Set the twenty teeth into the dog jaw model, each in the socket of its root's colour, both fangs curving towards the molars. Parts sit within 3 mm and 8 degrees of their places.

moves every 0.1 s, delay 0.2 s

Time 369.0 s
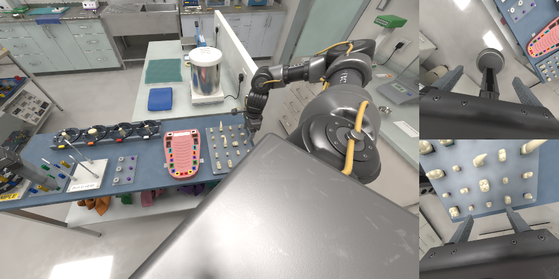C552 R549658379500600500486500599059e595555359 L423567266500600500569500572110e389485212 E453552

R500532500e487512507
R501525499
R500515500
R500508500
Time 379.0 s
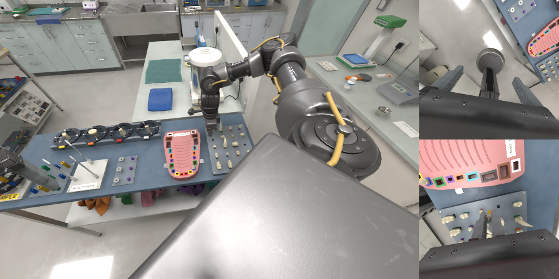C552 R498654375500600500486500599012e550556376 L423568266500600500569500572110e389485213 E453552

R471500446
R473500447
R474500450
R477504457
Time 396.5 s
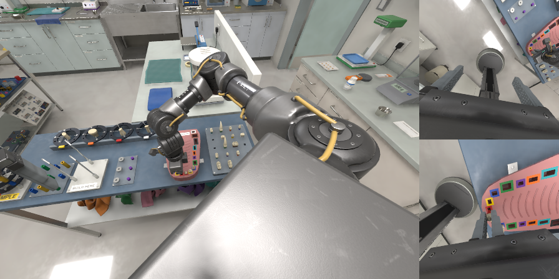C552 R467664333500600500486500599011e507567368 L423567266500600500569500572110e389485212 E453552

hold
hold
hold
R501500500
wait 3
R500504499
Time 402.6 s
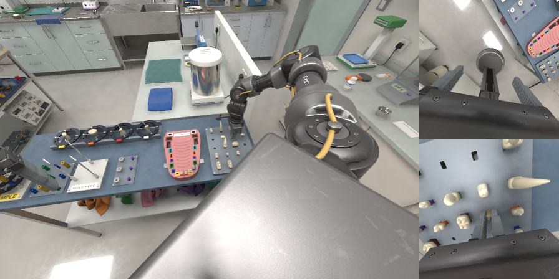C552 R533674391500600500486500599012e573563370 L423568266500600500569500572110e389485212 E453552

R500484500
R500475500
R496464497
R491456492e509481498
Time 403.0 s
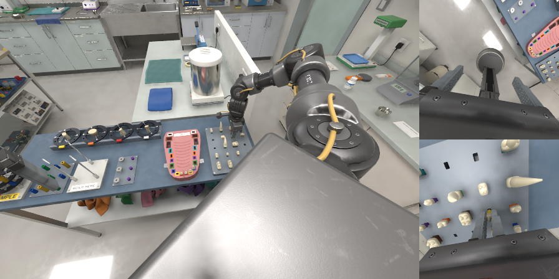C552 R533668391500600500486500599012e576561369 L423568266500600500569500572110e389485212 E453552

R480459483e500484501
R468469474e487488506
R458482466
R454492463
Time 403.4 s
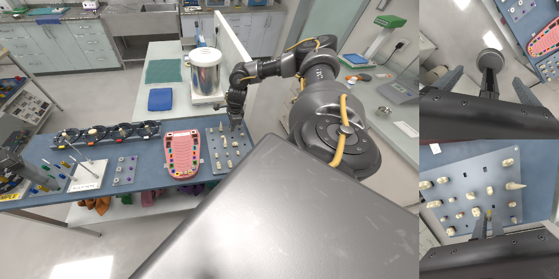C552 R525653385500600500486499599012e576555369 L422567266500600500569500572110e389485213 E453552

R453499461
R453501462
R453500461e449500510
R454500461
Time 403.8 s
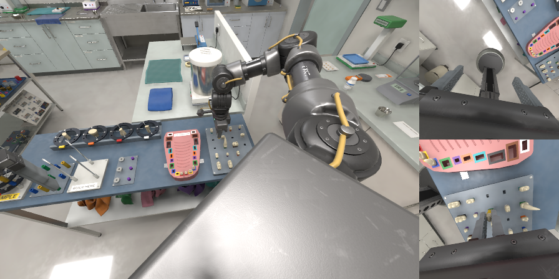C552 R507651370500600500486500599012e561555374 L423568266500600500569500572110e389485212 E453552

R454499461
R453500461
R453500462
R453500462
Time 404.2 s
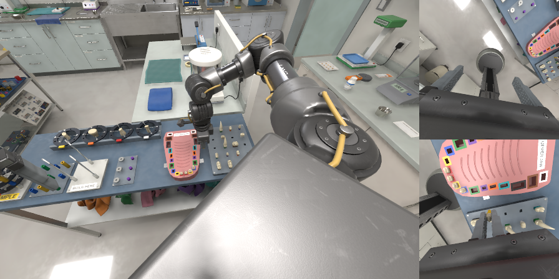C552 R488650355500600500486500599012e538556376 L423567266500600500569500572110e389485213 E453552

R455500463e441503489
R458502464e444503486
R464509470e453508485
R474519478e467516487
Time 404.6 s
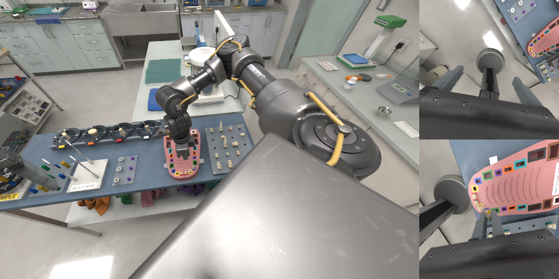C552 R470651340500600500486500599012e514557372 L423567266500600500569500572110e389485212 E453552

R485525487e480519490
R494526495
R498521499
R500515500
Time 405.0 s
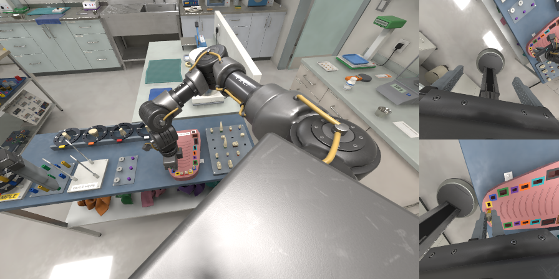C552 R462660334500600500486500599012e504564368 L423568266500600500569500572110e389485213 E453552

R500508500
hold
hold
hold
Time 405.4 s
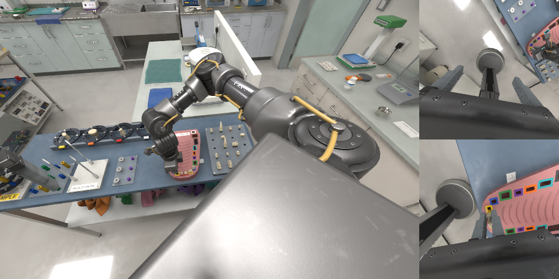C552 R462664334500600500486500599012e504567367 L423568266500600500569500572110e389485213 E453552

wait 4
R501500500
hold
hold
hold
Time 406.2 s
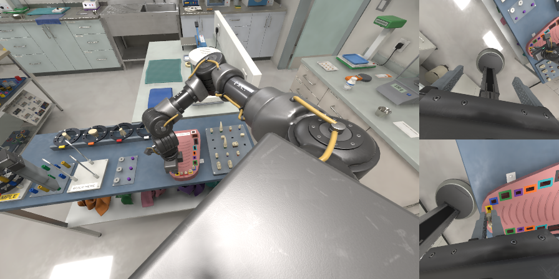C552 R462664334500600500486500599012e505567367 L423568266500600500569500572110e389485213 E453552

R499504499
R499509499
R500513499
R500515500
R500514500
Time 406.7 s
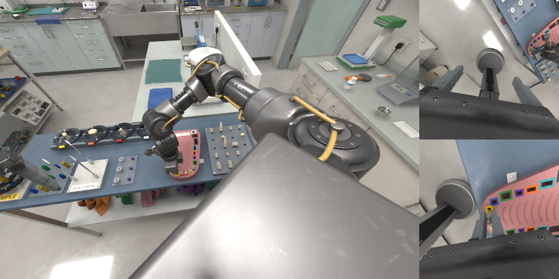C552 R462666334500600500486500599012e504570367 L423568266500600500569500572110e389485213 E453552

R500512500
R501507500
hold
hold
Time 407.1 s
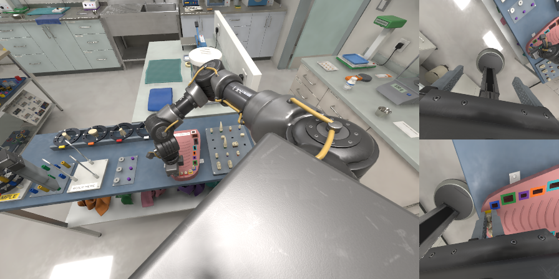C552 R462672333500600500486500599012e504573366 L423568266500600500569500572110e389485213 E453552

R500501500500500500511
hold
hold
hold
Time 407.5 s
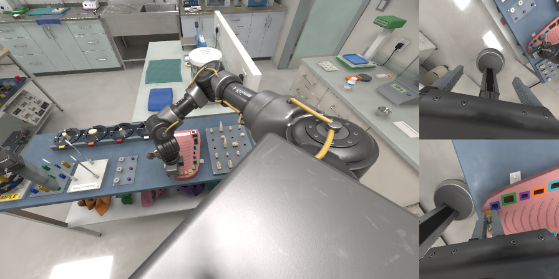C552 R462672334500600500486500599014e504573366 L423568266500600500569500572110e389485213 E453552

R500494500
R500482500
R505470504
R513461511
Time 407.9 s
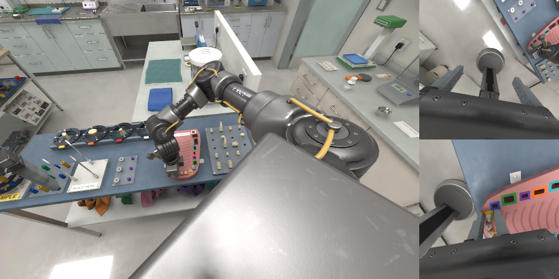C552 R462670334500600500486500599023e504571366 L423568266500600500569500572110e389485213 E453552

R524466521
R535481531
R544495539e553489515
R546500541
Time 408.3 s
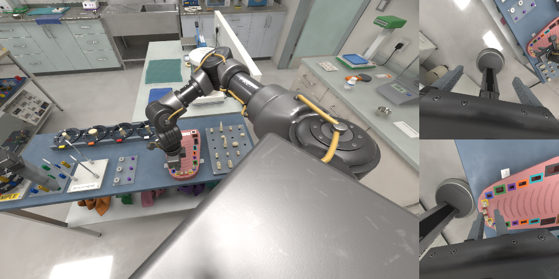C552 R469657339499600500486500599023e516562372 L423568266500600500569500572110e389485213 E453552

R545500541500500499503
R545500540
R544500540
R545500540500500500500
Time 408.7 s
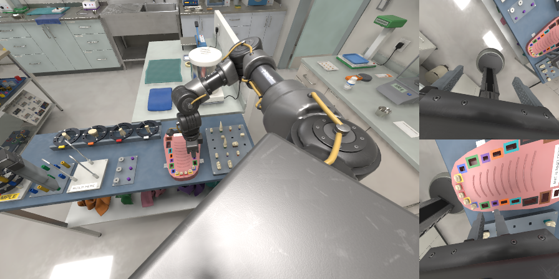C552 R486656355500600500486500599026e539559375 L423567266500600500569500572110e389485212 E453552

R545500541
R545500541e545493494
R544500541e540494492
R544499540e537495491
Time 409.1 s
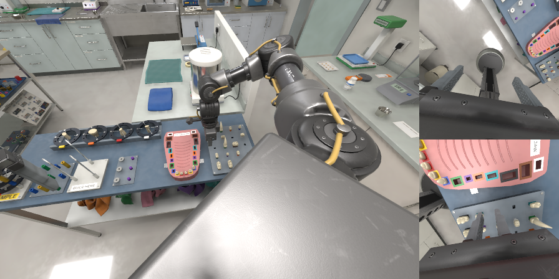C552 R505656372500600500486500599026e560557374 L423567266500600500569500572110e389485212 E453552

R545499540
R545501539
R545500540501500500503
R544501540
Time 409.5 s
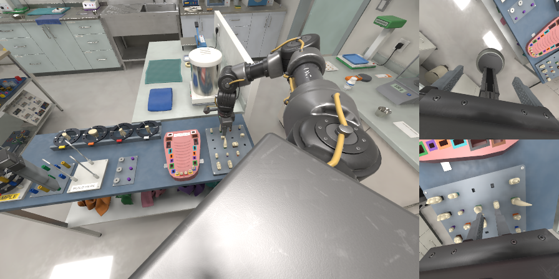C552 R523657388500600499486501599026e573556370 L423568266500600500569500572110e389485213 E453552

R541509538
R534523532
R523533521
R511535511
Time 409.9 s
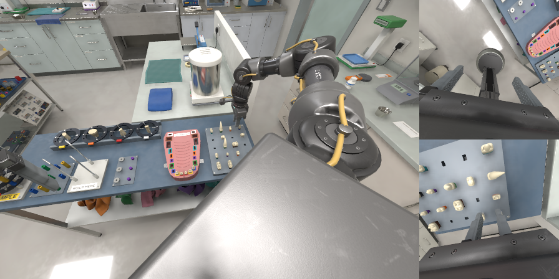C552 R540659404500600500486500599029e578558369 L423568266500600500569500572110e389485213 E453552

R503530503
R500521500
R500511499
R500504499
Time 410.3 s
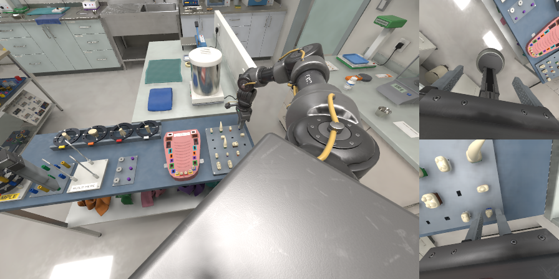C552 R545672408500600500486500599029e573564369 L423568266500600500569500572110e389485212 E453552

hold
R500500500
hold
R500500500500500500471
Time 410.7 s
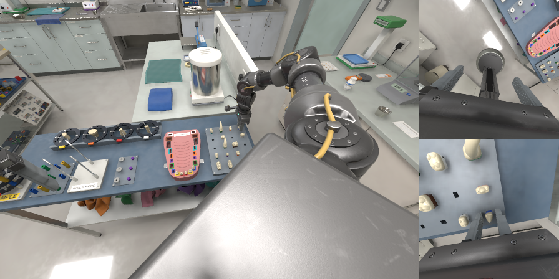C552 R545674408500600500486500599029e573564370 L423568266500600500569500572110e389485213 E453552

hold
hold
hold
R500499500
R500495500
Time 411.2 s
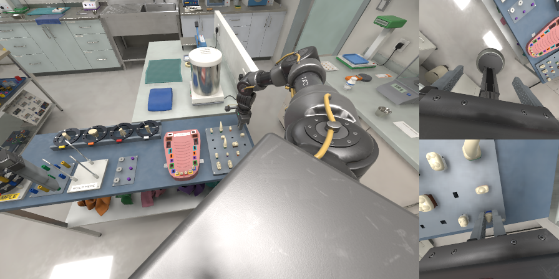C552 R545674408500600500486500599015e573564370 L423568266500600500569500572110e389485213 E453552

R500489500
R500480500
R498471499e509482498
R494462494e511479498
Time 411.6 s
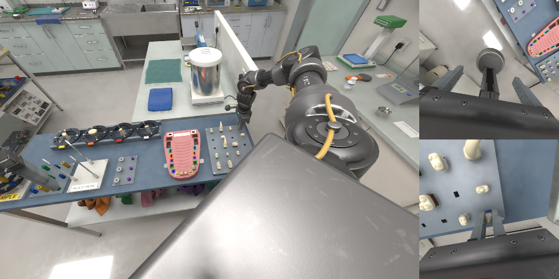C552 R545671408500600500486500599015e575562369 L423568266500600500569500572110e389485212 E453552

R486458488e511483498
R474465479e506488498
R464477470e496491503
R457490465e486495506
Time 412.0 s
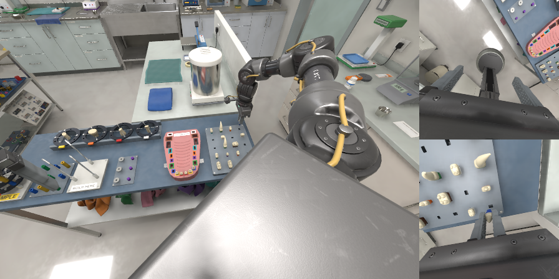C552 R541656405500600501486499599015e579555368 L423568266500600500569500572110e389485213 E453552

R454497463e479501509
R454500463e475503509
R454500463e470502510
R455500463e466500510
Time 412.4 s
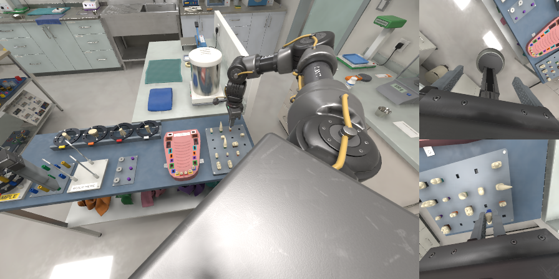C552 R524652391500600501486499599015e572554371 L423568266500600500569500572110e389485213 E453552

R455500462
R455500462
R454500462
R454500463
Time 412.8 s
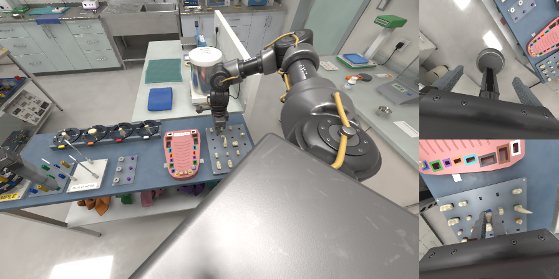C552 R506651376500600501486499599015e557554375 L423567266500600500569500572110e389485212 E453552

R454500463
R454500463
R455500462e445502496
R455499462e445501493
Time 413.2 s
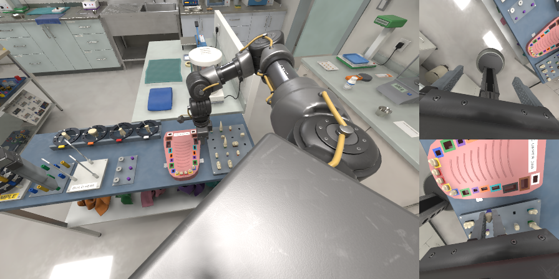C552 R487652361500600500486500599015e537556376 L423567266500600500569500572110e389485212 E453552

R455500463e444503489
R457501465e449505487
R461503468e453505485
R470511475
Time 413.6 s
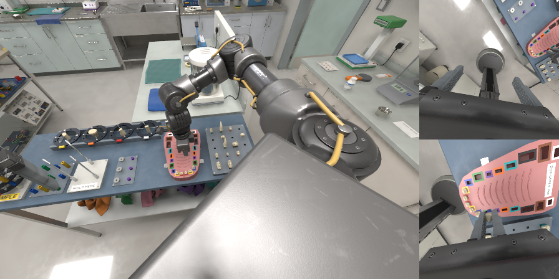C552 R469652346500600500486500599015e514558372 L423568266500600500569500572110e389485213 E453552

R480519483
R490523491
R496522497
R500517500
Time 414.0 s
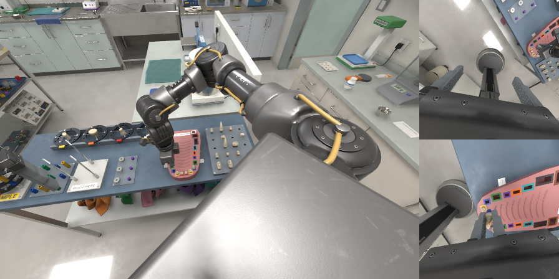C552 R458658337501600500486500599015e503563367 L423568266500600500569500572110e389485213 E453552

R500510501
R500505500
hold
hold
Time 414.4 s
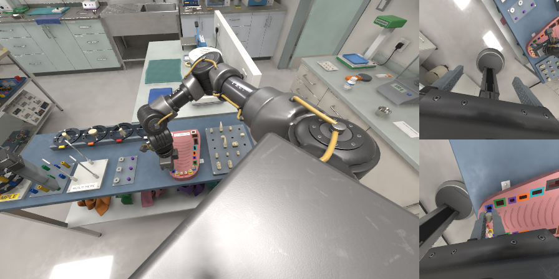C552 R457664337500600500486500599015e502567366 L423568266500600500569500572110e389485212 E453552

hold
hold
R500504500
R500508500
R500513500
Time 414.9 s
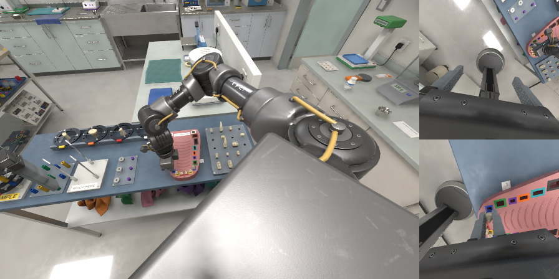C552 R457664337500600500486500599015e502567366 L423568266500600500569500572110e389485213 E453552

R500515500
R500515499
R500511500
R500507500
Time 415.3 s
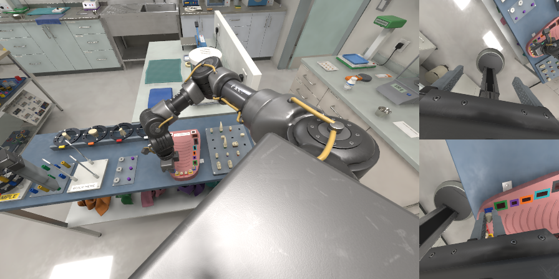C552 R457669337500600500486500599015e502571365 L423568266500600500569500572110e389485213 E453552

hold
hold
R500501499500500500511
hold
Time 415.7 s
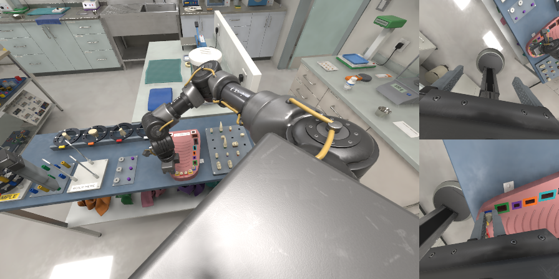C552 R457672337500600500485500599015e501572365 L423568266500600500569500572110e389485213 E453552

hold
hold
R500493500
R500482500
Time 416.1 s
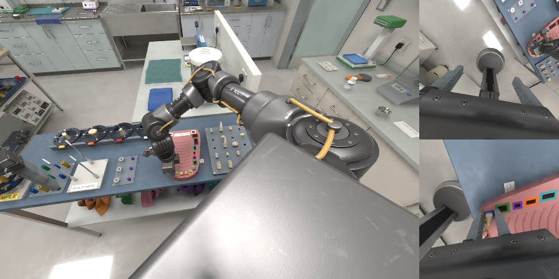C552 R457672337500600500485500599026e502572365 L423568266500600500569500572110e389485212 E453552

R501467501500501500500
R504453501500503500500
R511453504500507500500e512465510
R521466508500514500500e519468511
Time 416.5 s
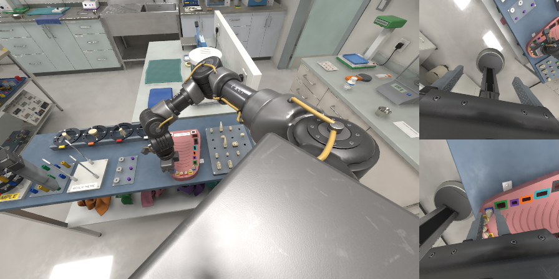C552 R457663337500600500486500599026e503565367 L423568266500600500569500572110e389485212 E453552

R529482510499519499500e524476511
R531493511499520499500e527489510
R531499512500520500500e531497510
R531501512500521500500
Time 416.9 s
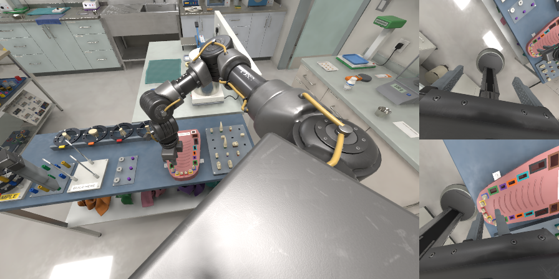C552 R466650340500600500507500600026e512555372 L423567266500600500569500572110e389485213 E453552

R531501511500521500500
R531500510500521500500
R531500510500521499500
R531500511500521499500
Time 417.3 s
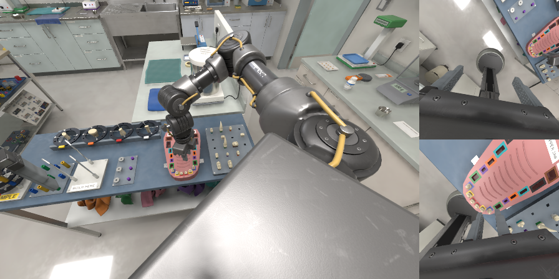C552 R478650345499600500535500594026e526555375 L423567266500600500569500572110e389485212 E453552

R530500511500520500500
R530500511500520500500
R530500511500520500500
R531500511500520500500
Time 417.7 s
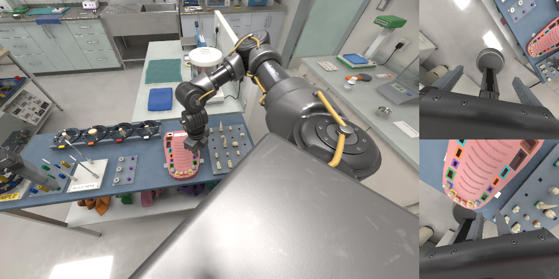C552 R491650349500600500561500579026e541556376 L423567266500600500569500572110e389485212 E453552

R531500511500521500500
R530500511500521500500e535497496
R530500511500521500500e536495495
R531499511500521500500e537496493
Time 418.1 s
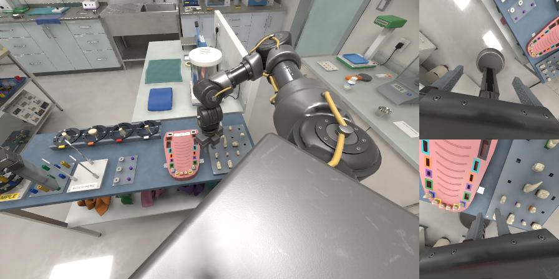C552 R503650353500600500581500559026e555556375 L423567266500600500569500572110e389485212 E453552

R531503511500520499500e535501492
R531509511500520499500
R527521510500518500500
R522537508500515500500
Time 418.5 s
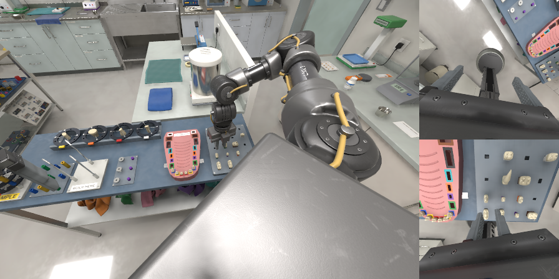C552 R516651358500600500594500533026e570556372 L423568266500600500569500572110e389485213 E453552

R514544505500509500500
R506541503500504500500
R502531501
R500521500
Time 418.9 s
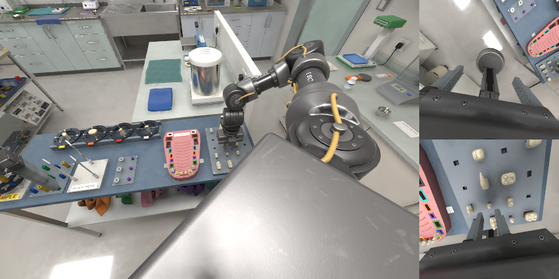C552 R524666361500600500599500515026e573563370 L423568266500600500569500572110e389485213 E453552

R500511499
R500505499
R500502500
R500501500500501500500
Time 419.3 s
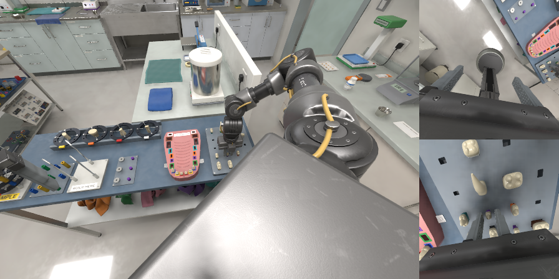C552 R524674361500600500599500515026e571566370 L423568266500600500569500572110e389485213 E453552

hold
hold
hold
R499499499500500500492
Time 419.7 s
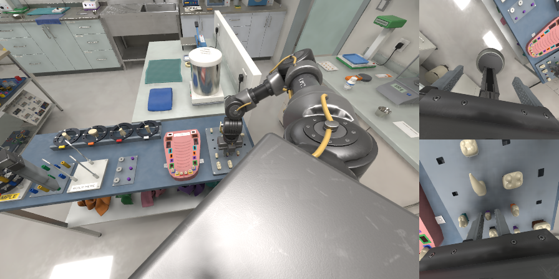C552 R524674361500600500599500514026e571566370 L423568266500600500569500572110e389485212 E453552

R498500499500500500474
R498500500
hold
hold
R500499500
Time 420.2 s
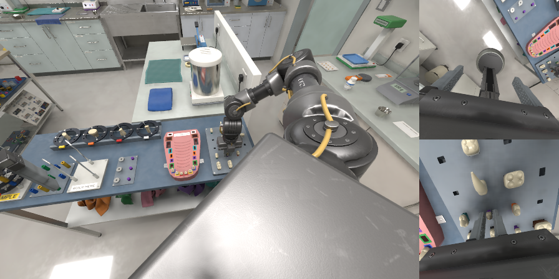C552 R523674361500600500599500514011e571566370 L423568266500600500569500572110e389485213 E453552

R500495500
R500489500e502491501
R500480500
R498472499
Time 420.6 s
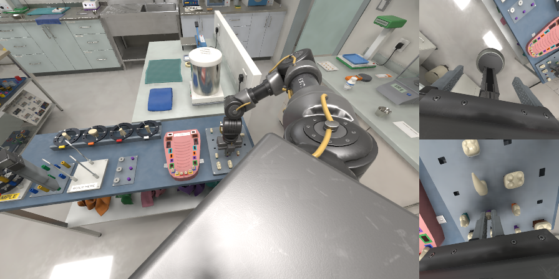C552 R523673361500600500599500514011e571565370 L423568266500600500569500572110e389485213 E453552

R488466498
R476465496
R459475494
R447489493
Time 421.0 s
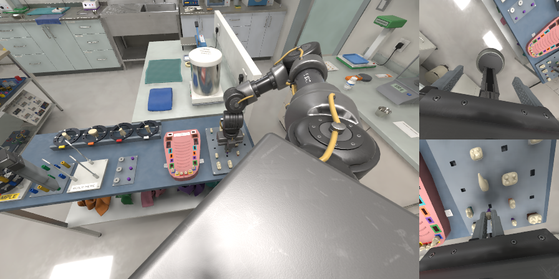C552 R520661360500600500599500514011e570559371 L422568266500600500569500572110e389485213 E453552

R441498493
R441500492e437500507
R442500492
R442499492
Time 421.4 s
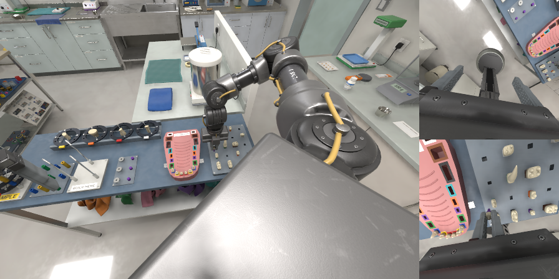C552 R500657358500600500599500514011e547559375 L423568266500600500569500572110e389485212 E453552

R442500491
R443500491
R446500493
R449500494
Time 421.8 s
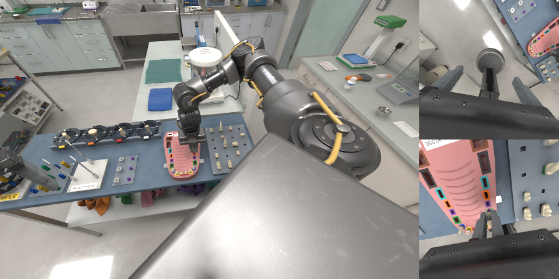C552 R476657355500600500599500514011e523560374 L423567266500600500569500572110e389485213 E453552

R457502494
R465505495e467501488
R479511497
R490516499
